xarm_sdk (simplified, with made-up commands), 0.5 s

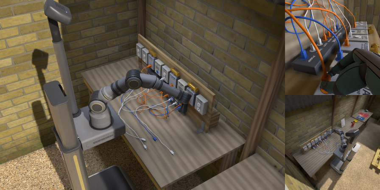R 592 -137 182, 63 2 -78, -2 100 0, 3, tips 14 26 104, 14 47 106, 6 37 53. Base. Camera -301 -1164 1318, 38 68 -63, 87 -50 -1
arm.set_servo_cartesian([592.4, -136.7, 181.7, 179.7, 39.1, -178.8])
arm.set_gripper_position(33)
arm.move_thumb(14.3, 26.3, 104.3)
arm.move_index(13.9, 46.6, 105.6)
arm.move_middle(5.8, 37.5, 53.0)
base.move(0.0, 0.0, 0.0)

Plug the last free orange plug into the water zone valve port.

arm.set_servo_cartesian([609.5, -137.9, 180.8, 179.9, 39.4, -178.8])
arm.set_gripper_position(6)
arm.move_thumb(16.6, 54.7, 91.2)
arm.move_index(19.9, 18.2, 90.0)
arm.move_middle(5.8, 37.2, 53.4)
base.move(-0.2, 0.0, 0.0)
